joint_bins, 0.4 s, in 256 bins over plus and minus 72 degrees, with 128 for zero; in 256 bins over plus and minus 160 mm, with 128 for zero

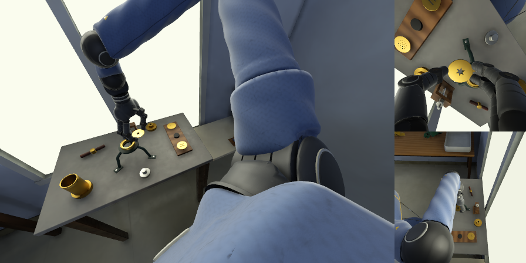R joints -47 144 48 125 -60 20 63, 622 -203 151, -1 0 -100, -33 94 0, 50, tips 0 -38 176, 15 34 178, -15 35 178. Torso joints 549. Base. Camera 110 -66 607, 47 -52 -71, -74 -67 0

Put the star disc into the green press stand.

115 132 143 123 119 125 132 59 128 128 128 128 128 128 128 128 128 127 128 128 128
